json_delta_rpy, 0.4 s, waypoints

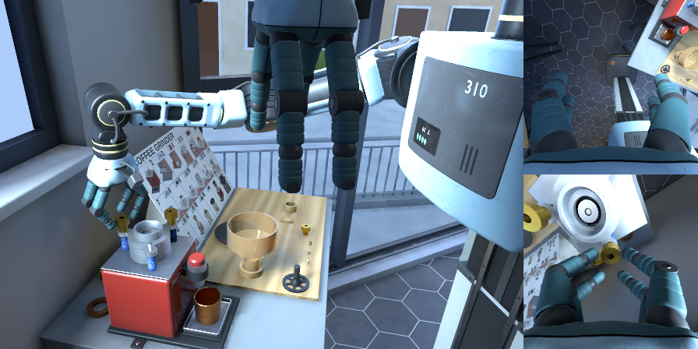R 621 -236 222, 6 -8 -99, 79 61 0, 30, tips 18 -23 130, 19 23 130, -19 17 129, -19 -17 129. L 382 153 506, 0 0 -100, 0 -100 0, 112, tips 19 66 131, 19 -66 131, -19 -66 131, -19 66 131. Base. Camera 460 434 605, -17 -89 -42, -98 17 3

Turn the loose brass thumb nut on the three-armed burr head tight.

{"right": {"position": {"x": 5.6, "y": 6.1, "z": 2.4}, "rotation": {"roll": 0.1, "pitch": 0.1, "yaw": 29.1}, "grip": 0.28, "thumb": {"thumb_x": 0.7, "thumb_y": -0.4, "thumb_z": 0.5}, "index": {"index_x": 0.0, "index_y": 1.0, "index_z": 1.0}, "middle": {"middle_x": 0.0, "middle_y": 5.5, "middle_z": 1.8}, "ring": {"ring_x": 0.0, "ring_y": -6.0, "ring_z": 2.0}}, "left": {"position": {"x": 0.5, "y": -1.2, "z": 0.1}}, "base": {"forward": 0.2, "left": -0.3, "turn_left": 0.0}}
